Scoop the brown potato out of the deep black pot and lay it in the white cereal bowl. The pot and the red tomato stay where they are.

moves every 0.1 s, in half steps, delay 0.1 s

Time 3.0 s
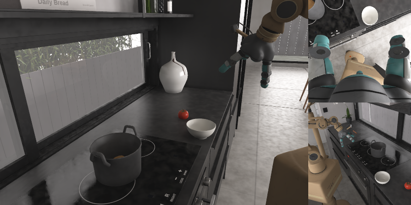C520 R573539437477586546595510529133t500420620i570540620m430540620e682476366

hold
R496508501t500504500i497498500m503498500
R487520506498500502500t500507500i494496500m506496500
R469538510496498501500t500510500i492495500m508495500
R451554513494498501500t500510499i491495499m509495499
R434564516493496503500t500511499i491495499m509495499
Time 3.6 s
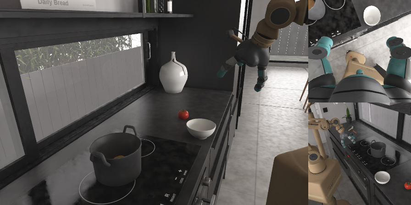C520 R569545439476586545595511529122t500428620i562536620m438536620e678473368

R420568515491492504500t500502500i499500500m501500500
R410568513491490504500t500509501i490494501m510494501
R402564511491490502500t500502500i499499500m501499500
R398558509493490503500t500504499i497498499m503498499
R395552506493490505500t500505500i494497500m506497500
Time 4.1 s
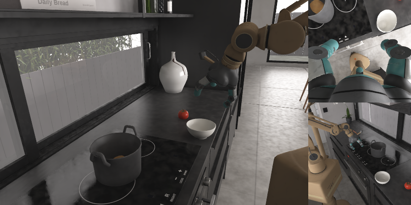C520 R546562443471588537593516534103t500438620i553531620m447531620e649464382

R395546504493490505500t500516499i481489498m519489498
R394542502491488504500t500502500i497498500m503498500
R390540501491488502500t500495500i505503500m495503500
R388536499493490503500
R389532497493490505500
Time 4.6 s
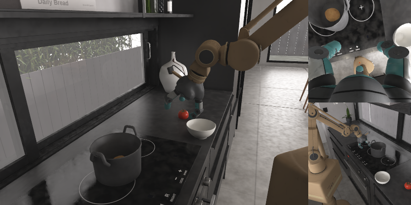C520 R516575444465590528588521542095t500441620i550529620m450529620e614468397

R389530497493488505500
R387526496493488505500
R385524496493490503500
R385520492493490503500
R386518490495490503500
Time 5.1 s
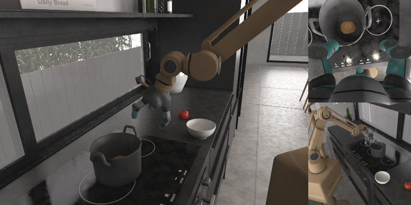C520 R486583443461590519583526549100t500439620i552530620m448530620e592480403

R392514491495490505500
R404510491495492505500
R426506494495494503500
R448502494
R470500496500498502500
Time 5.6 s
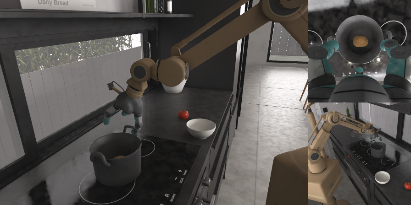C520 R464586441458590514580529553100t500439620i552530620m448530620e578491405

hold
hold
R502496500
hold
hold
hold
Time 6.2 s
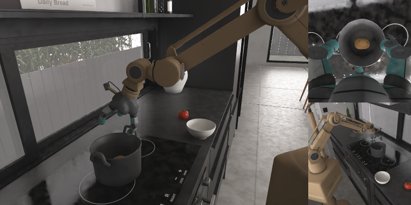C520 R462586441458590514579529553100t500439620i552530620m448530620e577492405

R502498500
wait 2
R500512500
R498528500499500496500
R494548501498500489500
R489564502496500481500
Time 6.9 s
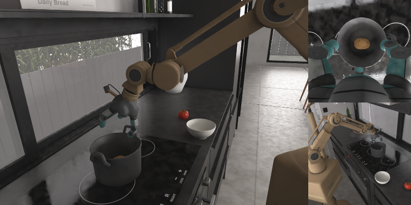C520 R462591441460591513580527553100t500439620i552530620m448530620e574496406

R487576504495500473500
R485584503494500466500
R487592504496500471500
R489596502498500481500
R496588499500500492500
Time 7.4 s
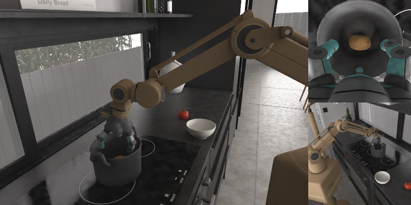C520 R459614442482598509585511552100t500439620i552530620m448530620e561517409

R500574498
R502560498
R500552500
R500540500
R500530500
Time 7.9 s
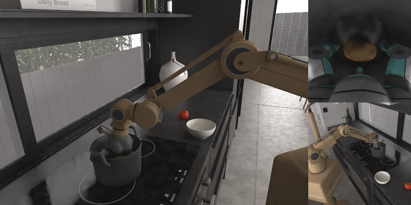C520 R458629442483598509585510552100t500439620i552530620m448530620e558526410

R502516500
hold
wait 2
Rt500503500i498499500m502499500
Rt500505500i497498500m503498500
hold
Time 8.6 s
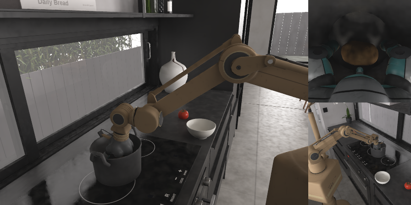C520 R459632442483598509585510552099t500441620i552530620m448530620e557529411

Rt500505500i497498500m503498500
Rt500505500i497498500m503498500
Rt500505500i496498500m504498500
Rt500505500i496498500m504498500
Rt500505500i496498500m504498500
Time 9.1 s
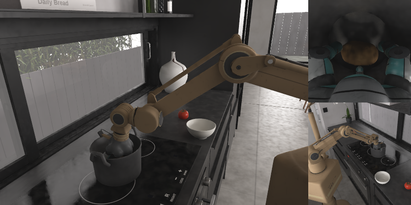C520 R459632442483598509585510552087t500448620i547527620m453527620e557529411

Rt500505500i496498500m504498500
Rt500500499i496498500m504498500
Rt500499500i496497500m504497500
Rt500498500i500500499m504497500
Rm505497499
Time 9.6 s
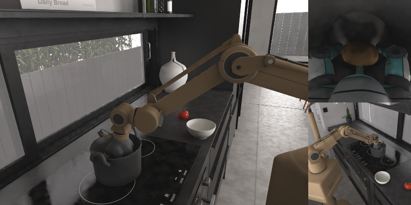C520 R459632442483598509585510552078t500450620i543525620m458524620e557529411

Rm505497500
Rm505497500
Rm504497500
Rm505497500
Rm505497500
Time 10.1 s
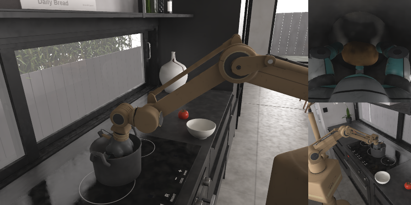C520 R459632442483598509585510552074t500450620i544525619m465520620e557529411

Rm505497500
Rt500501500i499499500m501499499
Rt500506499i493496499m506496497
Rt500511498i487493498m511493495
Rt500513497i484491496m515492493
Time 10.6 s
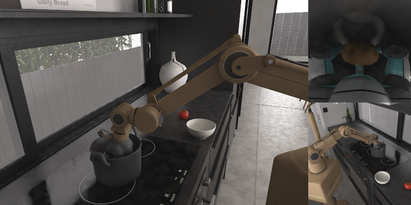C520 R459632442483598509585510552068t500452619i542524619m468518619e557529411

hold
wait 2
R500484498
R500464500
R500440500
R502422500
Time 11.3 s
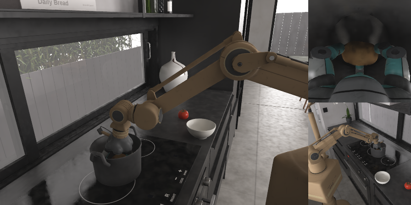C520 R458625442483598509585510552066t500453619i540523619m468519619e558525410

R502402500
R502388500
R511384506500502500500i488494497
R523388517
R546406534505500505500
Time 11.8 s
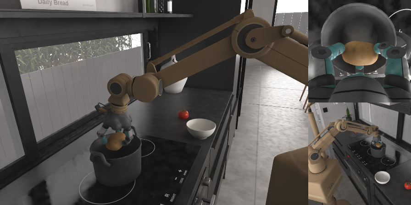C520 R461598444484598509585509552066t500453619i540523619m468519619e566508409

R568426550508496510500
R586450560515488515500i487494497m514491493
R591468565519482520500i487494497m514491493
R593486565522478521500i487494497m514491493
R595494567523478519500i487494496
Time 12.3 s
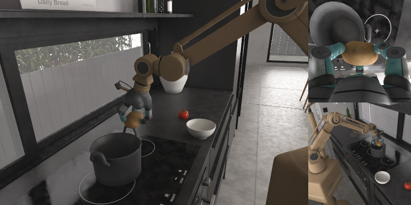C520 R481587458468593519577513563066t500453619i540523619m468519619e584488410

R596500570517486516500i487494496m514491493
R596502570512498511500i487495496m514491493
R596506570507508503500i487495496m514491493
R595508567504516501500i487495496m514491493
R595510567500520500500i487495496m514491493
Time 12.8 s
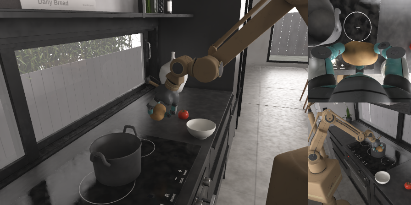C520 R506588476461588528575513565066t500453619i540523619m468519619e597480414

R594512569498520498500i487495496m514491493
R596516570497520495500i487495496m514490493
R594518569497520493500t500510498i487495496m514490493
R595522567493520493500i487495496m514490493
R593524567490520490500i487495496m514490492
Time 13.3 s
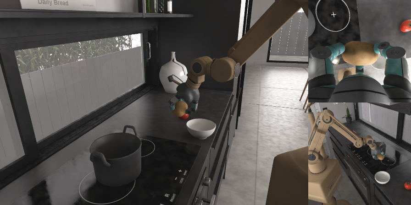C520 R531593493469590532586512550066t500453619i540523619m468519619e604479421

R591528567490518490500i487495496m514490492
R589530566490518490500i487496496m514490493
R580532558491518492500i487496496m514490493
R570530550495514493500i487496496m514490492
R550526536497510495500i487496496m514490492
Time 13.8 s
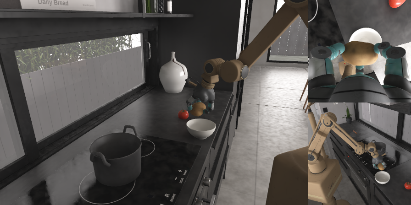C520 R552601508480594528593509536066t500453619i540523619m468519619e608483431

R532518523498508498500i487496496m514490492
R516508511i487496496m514490492
Ri487496496m514490492
Ri487496496m514490492
Ri487496496m514490492
R498502498i487496496m514489492
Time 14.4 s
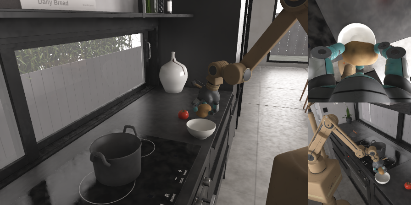C520 R557603512481594528594509533066t500453619i540523619m468518619e608484434

R498514500i487496497m514489492
R495530503496500499500i487496497m514489492
R488554508488498498500i487497497m514489492
R483572513482496497500i487497497m514489492
R483578513482496497500i487497497m514489492
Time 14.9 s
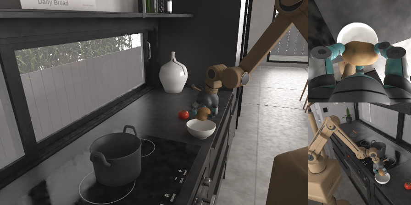C520 R555612513482596523594510533066t500453619i540523619m468518619e604492441

R488574510486498497500i487497497m514489492
R495562503492500498500i487497497m514489492
R498548500i487497497m514489492
R500534498i488497497m514489492
R500526500i488497497m515489492
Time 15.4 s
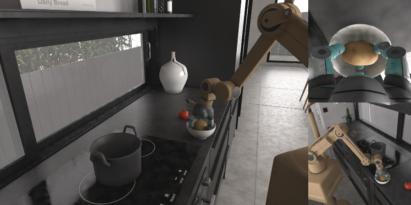C520 R553629514483597515594511533066t500453619i540523619m468518619e599504449

R502516500i488497497m515489492
Ri488497497m515489492
Ri488497497m515489492
Ri488497497m513490493
Rt500508499i491497498m510492495
R500496498t500503500i497499500m504497499
R500492498t500499500i501500500m500500499
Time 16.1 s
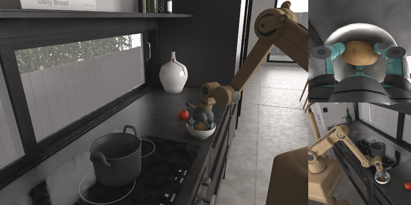C520 R553632514483598515594511533067t500452619i540523619m468519620e599506450

R502484498m500500499
R502478498t500499500i501501500m499500500
R502468498t500498500m498501500
R503458496t500495500i505503500m492505500
R505442493502500500500t500492500i507504500m486508500
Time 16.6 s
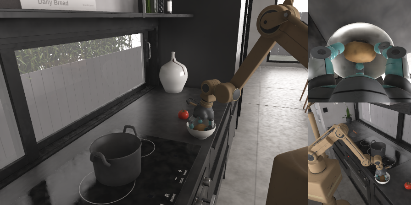C520 R553626514483598515594511533070t500451619i541524619m467519619e601501447

R509432487504500503500t500489500i510506500m484509500
R514420480507500503500t500488500i511506500m485509500
R519414473511500504500t500488500i511506500m487507500
R523412466513500505500t500488500i511506500m488507500
R526418462515502507500t500489500i511506500m489506500
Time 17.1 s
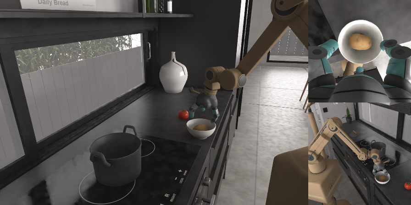C520 R556607510481596520593511534106t500435620i555532620m447531620e608485435

R528426461515502507500t500490500i511506500m489506500
R528436461515500505500t500493501i510506500m490506500
R525450464515500505500t500494500m492505500
R520462469513500505500
R515474476509500504500
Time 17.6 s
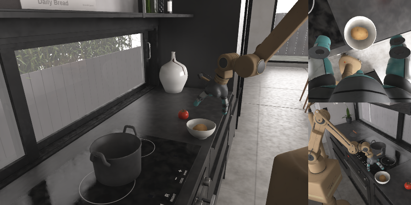C520 R563590500476591533593511535133t500421620i570541619m431540620e618473419

R511484486506500503500
R505492493
hold
hold
hold
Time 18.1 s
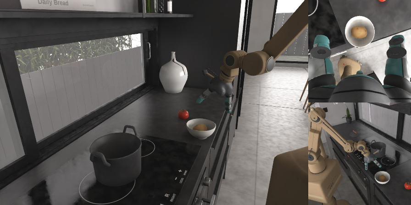C520 R565587497475590536593512535133t500420620i570540620m431540620e620471416

hold
hold
hold
hold
hold
